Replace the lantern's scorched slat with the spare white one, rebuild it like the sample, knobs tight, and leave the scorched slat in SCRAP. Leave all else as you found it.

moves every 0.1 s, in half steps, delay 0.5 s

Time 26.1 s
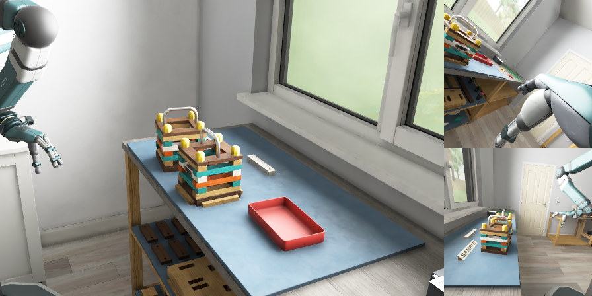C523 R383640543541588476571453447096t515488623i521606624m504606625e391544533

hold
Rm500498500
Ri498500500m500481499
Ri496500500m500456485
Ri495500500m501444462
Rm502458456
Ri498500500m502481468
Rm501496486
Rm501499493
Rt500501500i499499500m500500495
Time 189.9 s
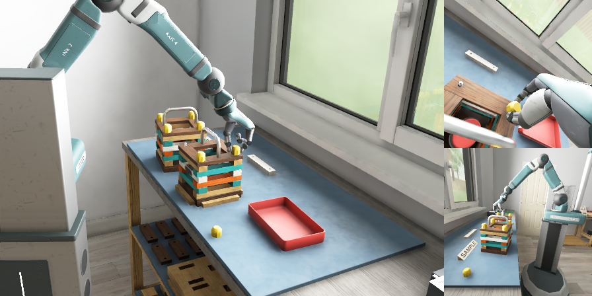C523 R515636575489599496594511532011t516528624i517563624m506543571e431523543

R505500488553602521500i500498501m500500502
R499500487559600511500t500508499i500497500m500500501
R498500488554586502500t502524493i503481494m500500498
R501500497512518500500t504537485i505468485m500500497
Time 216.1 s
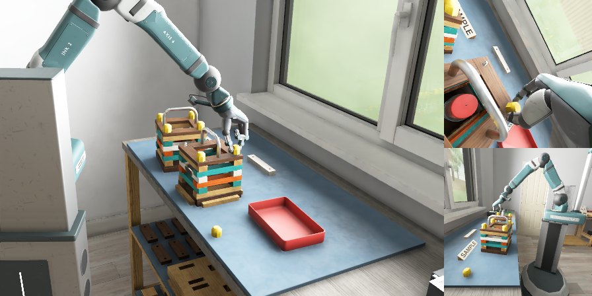C523 R515635576510596474573511567012t515526624i518564625m506543571e429522544

R500500496512518500500t505538484i505468484m500500497
R504498507465444499500t506540481i506464481
R502498512444406494500t506540480i506463480m500500497
R499498514444396485500t504532487i504472487
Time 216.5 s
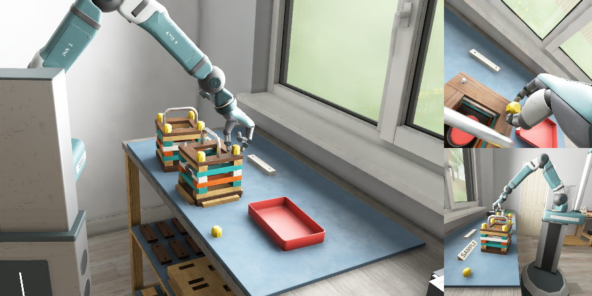C523 R515635575487599504597512521015t515525624i517566625m506543572e430523542

R495500512446396473500t501511497i502490497m500500501
R494500510456410469500t500499500i501501500
R500500504490480494500t499498499i501503500
R507498496528556521500
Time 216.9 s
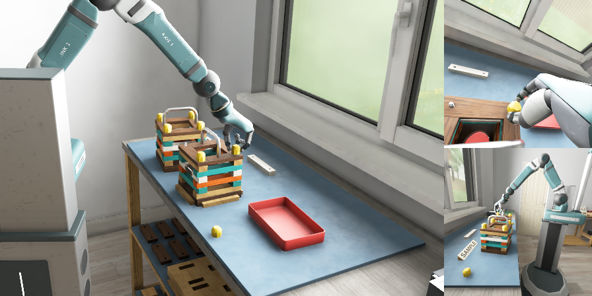C523 R515635575488598515599511506010t514529624i517564624m506543571e430522542

R509498491548592529500
R505500488553600521500t501500500i498498501m500500503
R500500488558602509500t501503500i498501500
R498502488554586502500t502517497i501488497m500500501
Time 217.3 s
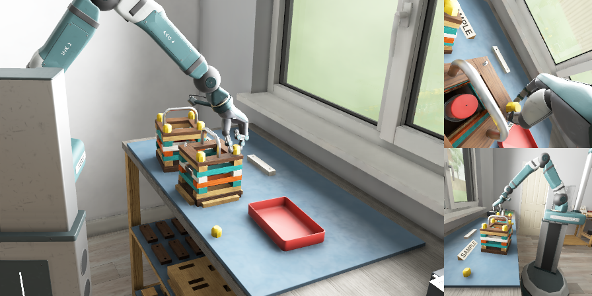C523 R515635575510596474573511567012t515527624i517564624m506543570e429522544

R500500496512518500500t503532489i504474489m500500497
R504498507463444500500t505539482i506465482
R504498511444406494500m500500497
R498498513444396485500t503531488i505472488m500500498
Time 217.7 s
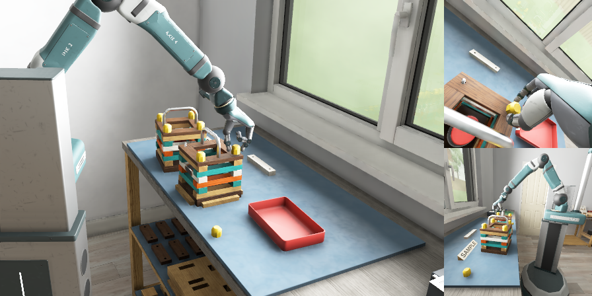C523 R515635575488599504597511521015t514525624i517566625m506543571e430523542

R495500512446396473500t501511497i501491497m500500501
R492500511452404467500t500499500i499501500
R495500507470440478500t499499500i498503500
Ri499502500
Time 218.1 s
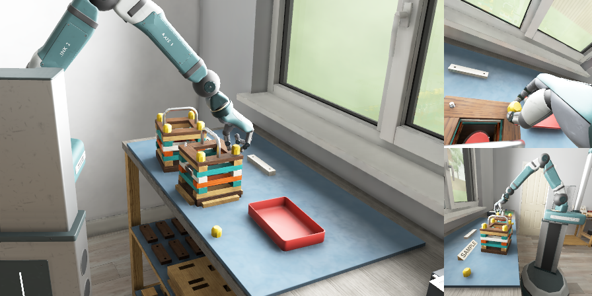C523 R515635575488598515599511507010t515529624i515564624m507543571e430522542

R501500502497496499500
Ri500499500
Rt499502499
R501500502504506503500
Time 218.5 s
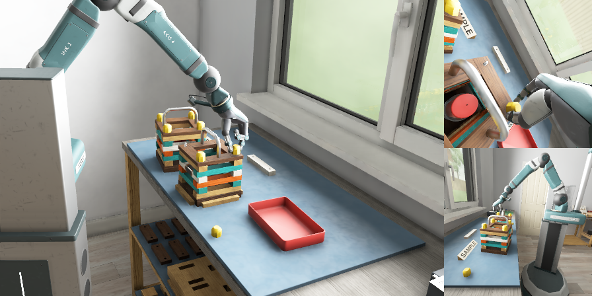C523 R515635575511596473572511568012t517527624i516564624m507543570e429522544

R505498497520540516500t499503499
R510496492539578529500
R509498491549598528500
R505498488554602520500t500501500i500504501m500500503
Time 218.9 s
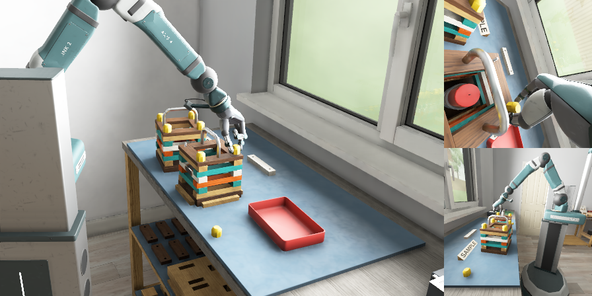C523 R515635576517594469566512574015t516525624i515566624m507543571e429522544

R501500486558602509500t501506499i500498500m500500502
R499502485552586503500t502513497i502491498m500500499
R501500497510516501500t502517496i502485496m500500497
R502498508465442499500m500500497
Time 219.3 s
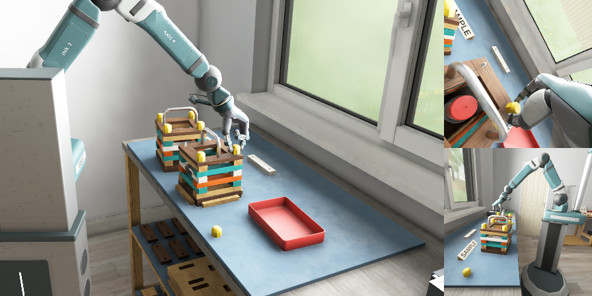C523 R515635575499598481583511554014t515525624i515566624m507543571e430523544

R502498512445406491500i501486496m500500497
R499500514444398485500t501511497i501490497
R493502513447398474500t500504499i501497499m500500501
R492502511454412470500t499499500i501502500
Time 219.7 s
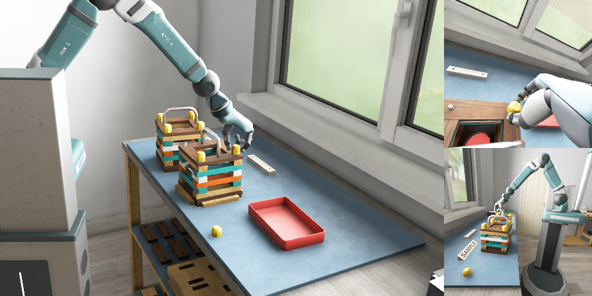C523 R515635575492596527599512490012t514527624i516566625m507543572e429521541

R497500504490480494500
R507498496528556521500
R509498491548594529500
R506498490553602521500t501500500i499498501m499500504
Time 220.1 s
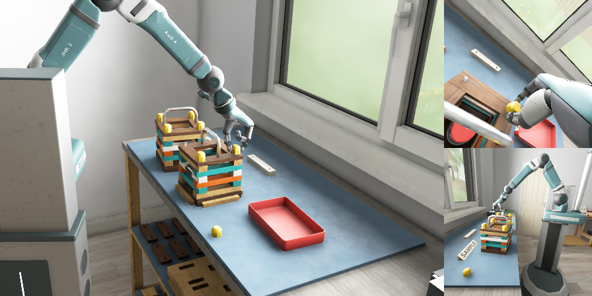C523 R515635575492599490591511541011t515528624i515564624m507543569e430523543

R500498488558600509500t501503500i499501501
R498502488553586501500t502510498i500495499m500500501
R500502496512518500500t502515496i502489496m500500497
R504500507463444500500
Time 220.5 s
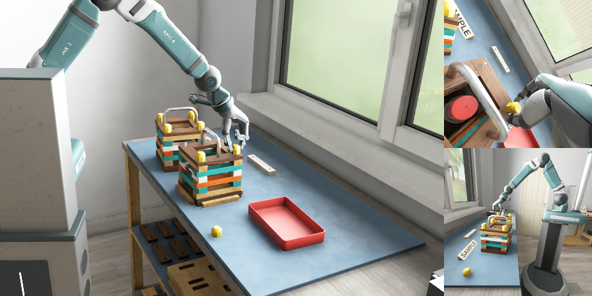C523 R515635575499598481584511554014t514525624i516566624m507543570e430522544

R502498512444406494500t501514497i502488497m500500497
R498498513444398485500t501512497i501491498
R493500513447398474500t500504499i500497499m500500501
R492502511456412469500t500499500i500501500
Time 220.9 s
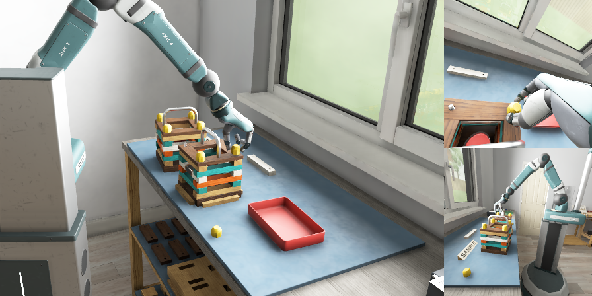C523 R515635575492596527599511491013t515527624i515566625m506543573e429521541

R499500503492480493500i500502500
R507498496528556521500
R509498491548594529500
R505500488553602521500t499500500i499498501m500500503
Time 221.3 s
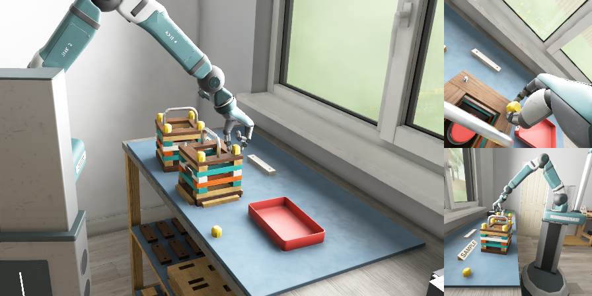C523 R515635575492599490591511541011t516528624i516565625m506543570e430523543

R499500487558600509500t500503500i499501501
R498502488554586502500t500510498i500494498m500501500
R501500497512518500500t501517496i501487496m500500497
R504498507463444500500t501517495i502485495
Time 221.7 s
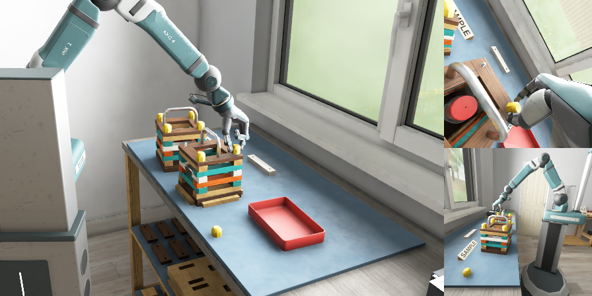C523 R515635575499598482584511554014t516526624i516567625m506543571e430522544

R502500512444406494500m500500497
R498500513444398485500t501511497i502490497m500500498
R492502511447398474500t500504499i500497499m500500501
R491502509456412469500t499499500i499501500
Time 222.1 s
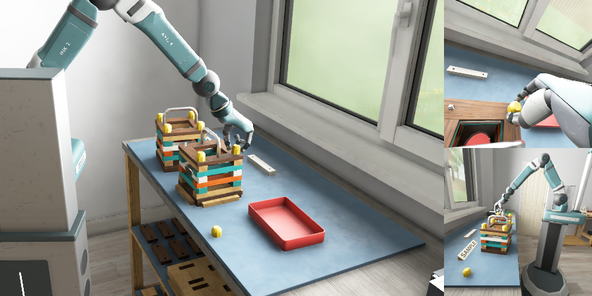C523 R515635575492596528599511490012t516528624i516567625m506543573e429521541

R499500503492482493500t499498500i499503500
R506498494528556521500
R509498491548594529500
R505498488553602521500t500504500i500497501m500500503
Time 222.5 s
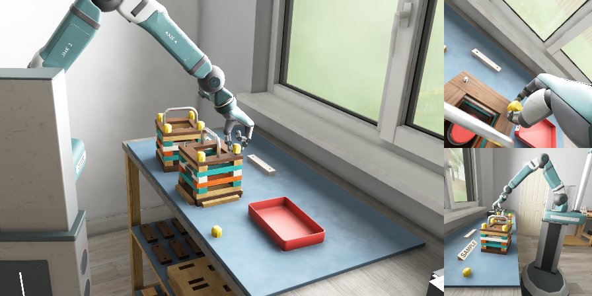C523 R515635575492599490590511541010t516530624i516565624m506544569e430523543

R499500487558600509500i501492501
R498502488553586501500
R501500497512518500500i500498499
R502498508463444500500t501510497i501493497m500500498
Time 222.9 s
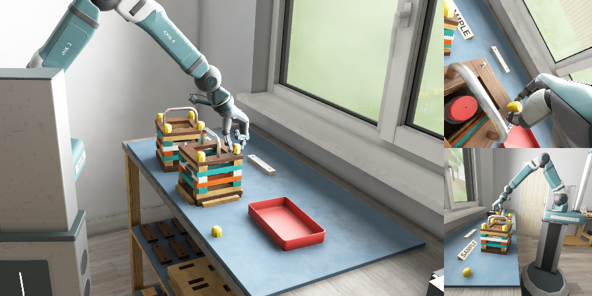C523 R515635575499598481584511554013t516527624i515567624m506543571e430522544

R501500513444406494500t502517495i502487495m500500497
R498500513444398485500t501513497i501489497m500500498
R492500511447398474500t500503500i500497500m500500501
R491502509453406469500t499497501i500502501m500500502
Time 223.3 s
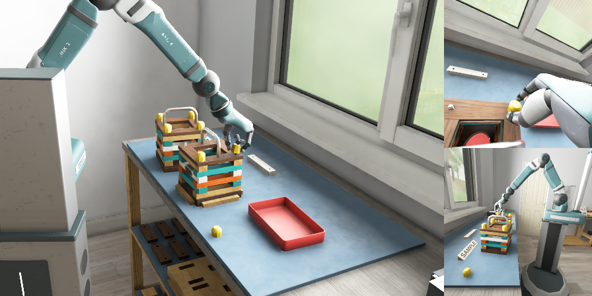C523 R515635575492596528599511490011t515528624i516565626m506543574e429521541

R494502506471442477500t499496500i500504500m500500502
Rt499495500i500505500
R498500501499496498500
R498500501t500498500
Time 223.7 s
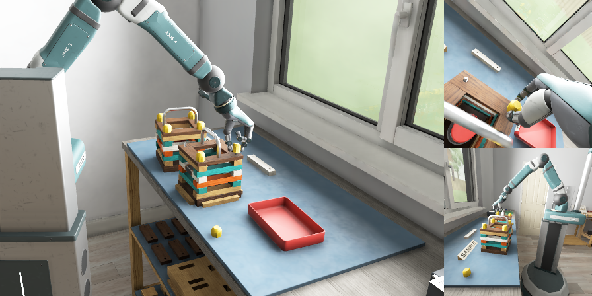C523 R515635575492599490590511541009t516530624i516565625m506543571e430523543

hold
R502500499504508503500
R505498497520542516500
R508496493539578529500i500499500
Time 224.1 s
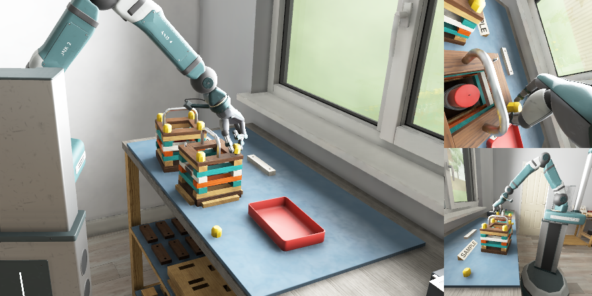C523 R515635576517594470566512574016t516525625i516568626m507543574e428522544

R509496491549596530500
R507498487553602521500t500506500i500494500m500500501
R501500486558602509500
R497502486554586502500t500506500i500494500
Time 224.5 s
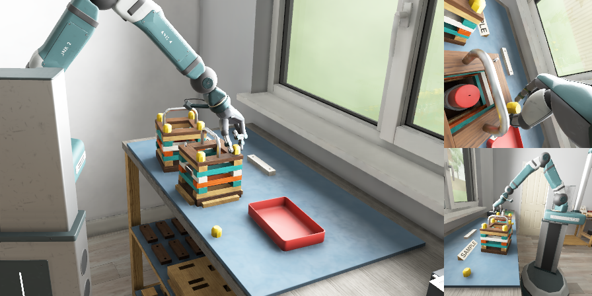C523 R515635576516594470567512573018t515523625i515570626m507543574e428522544

R501500497511518499500t500500499i500494500
R504500507465444499500t501507498i501492498m500500499
R502500512444406494500t501512497i502488496m500500497
R496500514444398485500t500509498i501493497m500500498
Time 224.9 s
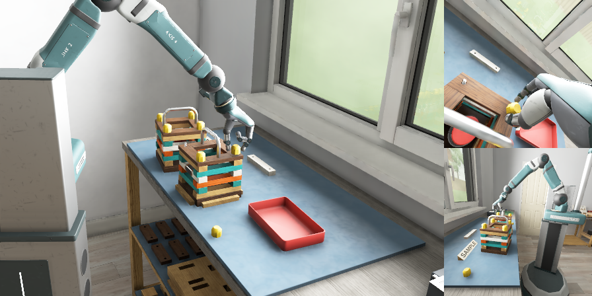C523 R515634575487599504597512521017t515524625i516569626m507543574e430522542

R492500511447398474500t498503499i500499500m500499500
R490502508457412471500t496498500i499502501m500500502
R497500504492482493500t497496500i500504501
R505498497528558521500t498494500i500505500
